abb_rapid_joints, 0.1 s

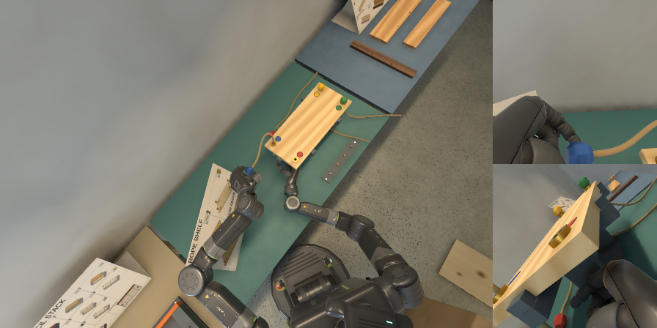R joints 34 12 -50 81 -51 -72 169, 636 -128 952, 97 20 -10, 20 -98 0, 18, tips 15 24 124, 15 70 126, 6 44 74, -10 41 66, -21 39 59. L joints 92 29 -77 99 46 -79 118, 594 45 1150, 37 -53 -77, -82 -57 0, 13, tips 15 -27 124, 15 -65 125, 7 -45 62, -10 -43 56, -22 -42 51. Torso joints 330. Base. Camera 261 65 2162, 34 -2 -94, -42 -90 -13
T_ROB_R: MoveAbsJ [34.5,11.7,-50.5,81.2,-51.0,-72.2,169.3], vmax, fine, tool0;
T_ROB_R: g_MoveTo 17.6;
T_ROB_R: Set_thumb [15.1,24.1,123.9];
T_ROB_R: Set_index [15.0,69.7,125.8];
T_ROB_R: Set_middle [6.5,43.6,73.7];
T_ROB_R: Set_ring [-9.7,40.6,66.1];
T_ROB_R: Set_little [-21.4,38.9,59.5];
T_ROB_L: MoveAbsJ [92.0,29.5,-76.8,99.3,46.4,-79.1,117.9], vmax, fine, tool0;
T_ROB_L: g_MoveTo 13.4;
T_ROB_L: Set_thumb [15.1,-26.7,124.5];
T_ROB_L: Set_index [15.2,-65.1,125.4];
T_ROB_L: Set_middle [6.8,-45.1,62.5];
T_ROB_L: Set_ring [-10.3,-43.1,56.0];
T_ROB_L: Set_little [-21.9,-41.7,50.8];
Set_torso [330.3];
Set_base [0.0,0.0,0.0];

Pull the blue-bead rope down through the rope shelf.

T_ROB_R: MoveAbsJ [36.7,9.6,-49.8,76.0,-51.0,-69.9,170.2], vmax, fine, tool0;
T_ROB_R: Set_thumb [15.2,24.2,123.9];
T_ROB_R: Set_index [14.6,70.2,124.9];
T_ROB_R: Set_middle [6.4,43.8,73.9];
T_ROB_R: Set_ring [-9.8,40.6,66.3];
T_ROB_R: Set_little [-21.3,39.4,59.6];
T_ROB_L: MoveAbsJ [92.0,29.5,-76.8,99.4,46.4,-79.1,118.0], vmax, fine, tool0;
T_ROB_L: g_MoveTo 0.5;
T_ROB_L: Set_thumb [17.8,-52.6,115.5];
T_ROB_L: Set_index [19.5,-40.0,115.3];
T_ROB_L: Set_middle [6.8,-44.7,62.7];
T_ROB_L: Set_ring [-10.7,-42.6,55.8];
T_ROB_L: Set_little [-21.2,-40.9,51.5];
Set_base [0.1,0.0,0.0];
